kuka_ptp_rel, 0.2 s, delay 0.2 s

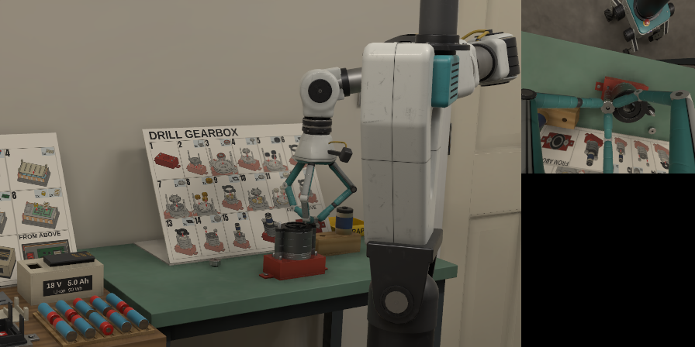R joints 78 110 -88 127 -94 79 167, 252 -443 84, 0 0 -100, 86 51 0, 19, tips 0 -16 167, 14 8 167, -14 8 167. Torso joints 386. Base. Camera -153 1188 500, 30 -94 -18, -95 -31 4

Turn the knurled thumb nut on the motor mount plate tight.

PTP_REL {A1 -0.49, A2 -0.10, A3 0.23, A4 -0.10, A5 0.03, A6 -0.29, A7 -14.86}
GRIP(20.9)
SET_thumb({thumb_x 0.0, thumb_y -2.6, thumb_z 1.0})
SET_index({index_x 1.5, index_y 0.7, index_z 0.6})
SET_middle({middle_x -2.8, middle_y 1.8, middle_z 0.7})
